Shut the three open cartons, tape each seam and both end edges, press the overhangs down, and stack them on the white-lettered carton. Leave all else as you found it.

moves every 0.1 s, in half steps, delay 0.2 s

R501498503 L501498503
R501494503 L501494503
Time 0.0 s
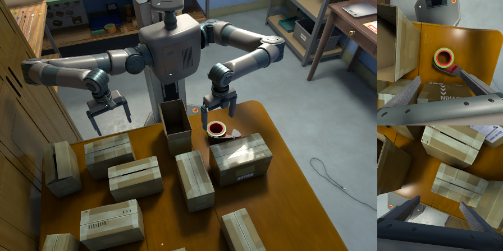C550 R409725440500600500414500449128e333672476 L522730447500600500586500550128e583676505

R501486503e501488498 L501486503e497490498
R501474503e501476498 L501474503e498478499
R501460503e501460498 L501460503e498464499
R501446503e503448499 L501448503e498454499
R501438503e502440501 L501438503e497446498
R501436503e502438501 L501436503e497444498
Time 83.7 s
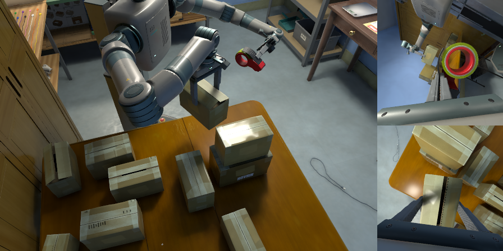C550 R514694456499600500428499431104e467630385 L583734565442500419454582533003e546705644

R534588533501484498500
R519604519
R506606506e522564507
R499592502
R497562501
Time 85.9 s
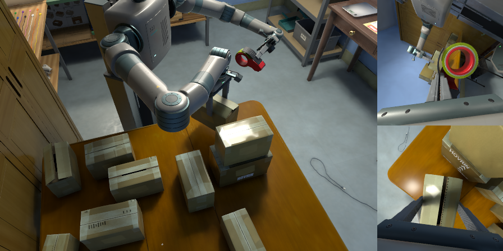C550 R522722463500600500436500423104e479647389 L583734565442500419454582533003e546705644

B500502498
B501507491
R497498501 B502514480
B504523469
B506530459
B507537449
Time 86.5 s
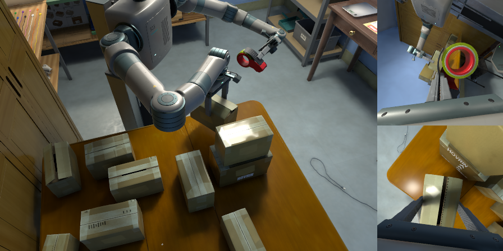C550 R520722462500600500432500426104e475647392 L587733562438500422456582535003e554705643

B509543441
B510548433
B511552427
B512555422
B513558419
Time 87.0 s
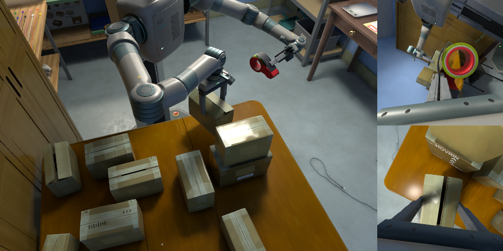C550 R515722463500600500416500445104e455647403 L604734543420500440466582545003e587705631

B513559417
B513560417
B513559418
B513557420
B512554424
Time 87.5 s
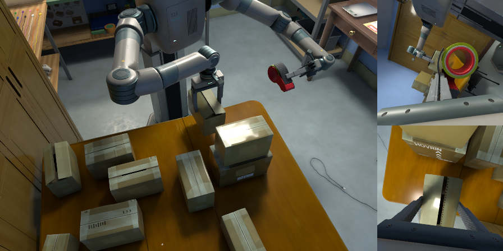C550 R509722465500600500404500472104e435647425 L618734515406500466481582553003e627705604

B511550429
B510546436
B508540444
B506534453
R496498502 B505527462
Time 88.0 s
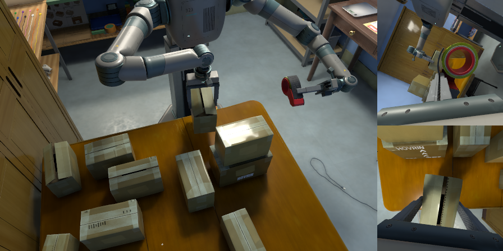C550 R505722467500600500400500494104e422647447 L622734492401500487493582556003e654705574

B503520473
B502511484
hold
hold
hold
